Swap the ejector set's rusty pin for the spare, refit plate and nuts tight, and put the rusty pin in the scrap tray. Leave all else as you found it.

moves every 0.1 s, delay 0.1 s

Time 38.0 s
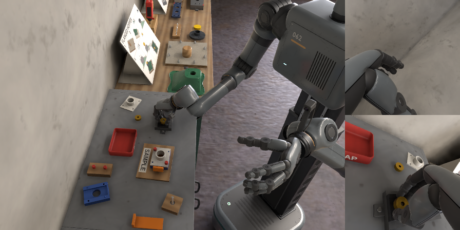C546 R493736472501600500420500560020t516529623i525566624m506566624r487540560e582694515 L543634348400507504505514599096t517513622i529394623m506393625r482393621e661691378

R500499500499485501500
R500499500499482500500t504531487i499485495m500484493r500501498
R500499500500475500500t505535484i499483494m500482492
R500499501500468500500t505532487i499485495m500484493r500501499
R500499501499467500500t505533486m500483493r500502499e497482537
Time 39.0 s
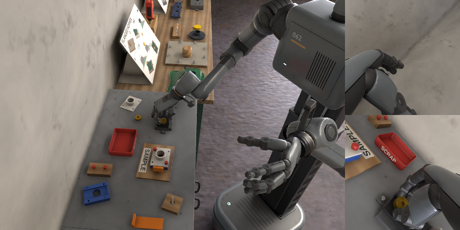C546 R493736472500600500402500482020t517530623i525566624m506566624r486543556e581682541 L543634349400507504505514599096t517513622i529394623m506393625r482393621e661691378

Rt504530488i499485495m500484493
Rt504532486i499484495m500483493
Rt504529488i499486495m500485493
Rt504533486i499484495m500483493
Rt503523492i499489497m500489496
Rt501506499i500498500m500497500
Rt500499500i500501500m500501500
Rt500499500i500501500m500501500
R500500500t500499500i500502500m500502500
R500499500t500499500i500503500m500503500
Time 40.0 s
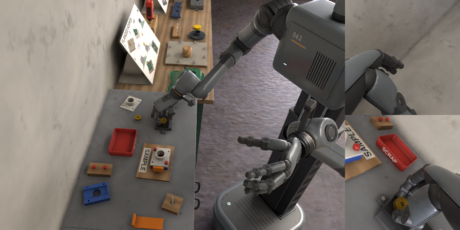C546 R493736472500600500402500481025t517526624i525567625m506567625r486543556e581681541 L543634348400507504505514599096t517513622i529394623m506393625r482393621e661691378

Rt500493500i501507500m500507500r500499503
R497500500t500492499i501505500r500498506
R495501500t500495500i500502500m500503500r500497507
R495501501t500499500r500499506
R496500502t500501500r500500504
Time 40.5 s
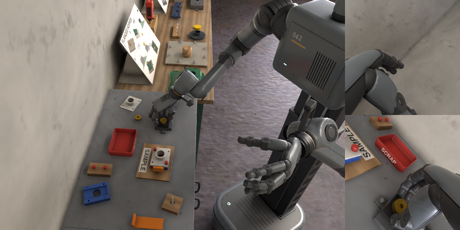C546 R492736472500600500402500481038t517519623i526573625m506574625r487540563e580681541 L543634348400507504505514599096t517513622i529394623m506393625r482393621e661691378

R496500504r500500503
R495500506t500502500r500500502
R491500508t500503500
R487500507t499505500
R483500503
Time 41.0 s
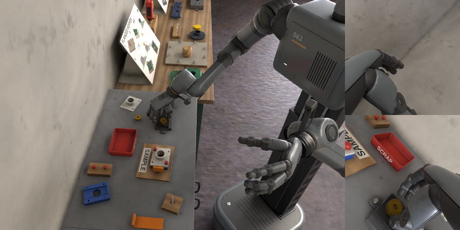C546 R489736475500600500402500481041t517516624i526572625m506573625r487540566e579681542 L544634348400507504505514599096t517513622i529394623m506393625r482393621e661691378

R481500496t500508499
R485499486t502509499i500501500
R493499479t504509499e487504487
R504499476t506507500e494505489
R514500480t507501501e502506493
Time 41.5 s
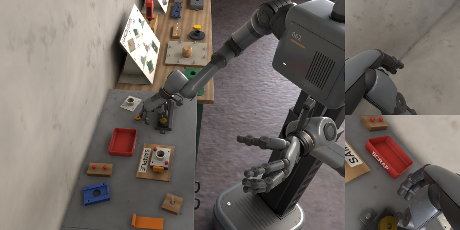C546 R482735471500600500402500481030t513527622i526573625m506573625r487540567e572681538 L543634349400507504505514599096t517513622i529394623m506393625r482393621e661691378

R521501490t505496501
R520500503t503494501
R515500513t500493501
R506500520t499493501
R496501522t496493501 L499500502
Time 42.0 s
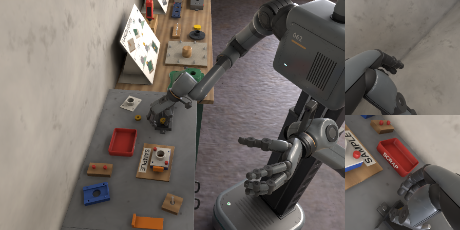C546 R491735469500600499402500481033t523524623i526573625m506573625r487540567e577682539 L544634348400507504505514599096t517513622i529394623m506393625r482393621e661691378

R487501520t494496500 L498500501
R480500510t493502499
R478499498t495506499 L498500501
R483499486t497508499
R492499478t500510499 L500501498
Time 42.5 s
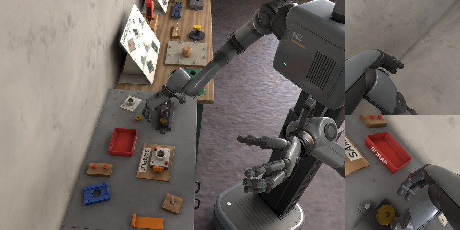C546 R484736475500600500402500481043t513514624i526573625m506573625r487540567e575680541 L543634349400507504505514599096t517513622i529394623m506393625r482393621e661691378

R503499476t504509500
R513499478t509506501 L502500497
R521500486 L503500497
R522501500t507492502
R516501514t504489502e513494513
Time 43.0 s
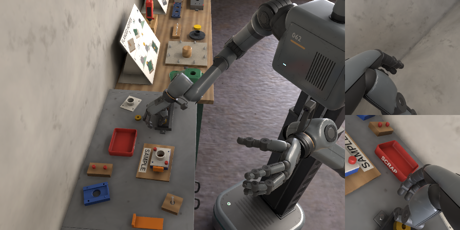C546 R487735466500600500402500481026t518531622i526573625m506573625r487540567e574683536 L543634348400507504505514599096t517513622i529394623m506393625r482393621e661691378

R507501522t501488501e509491515 L500498503
R496501523t497489501e504492512 L498499504
R487501520t495493500e497494508 L497500503
R480500510t495500500
R479500498t494505500
